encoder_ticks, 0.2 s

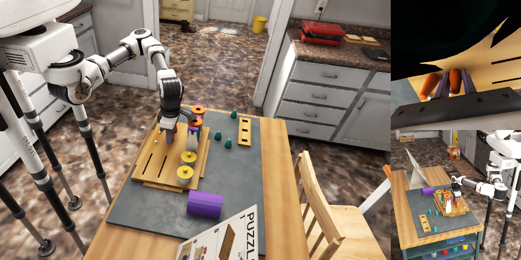R joints -72 98 87 135 82 87 118, 580 28 46, 0 0 -100, 0 -100 0, 27. Torso joints 652. Base. Camera 748 -619 672, -9 75 -66, 98 17 7
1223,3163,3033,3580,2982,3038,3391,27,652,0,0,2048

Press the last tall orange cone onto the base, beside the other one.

1223,3164,3033,3580,2980,3039,3391,0,652,0,0,2048
